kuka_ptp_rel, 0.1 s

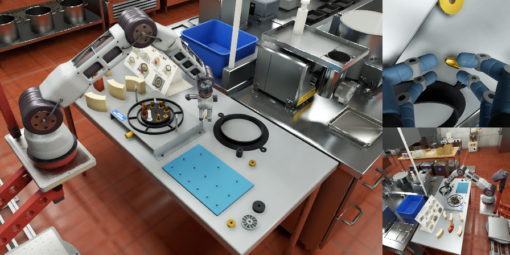R joints 15 53 88 20 30 -75, 942 -131 32, 23 12 -97, 70 67 25, 23, tips 19 -18 129, 18 21 131, -18 23 147, -18 -23 147. Torso joints 432. Base. Camera 31 -988 1012, 53 55 -65, 74 -67 3

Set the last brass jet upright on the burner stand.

PTP_REL {A1 -0.24, A2 -0.31, A3 0.90, A4 -0.19, A5 -1.50, A6 -8.37}
GRIP(26.4)
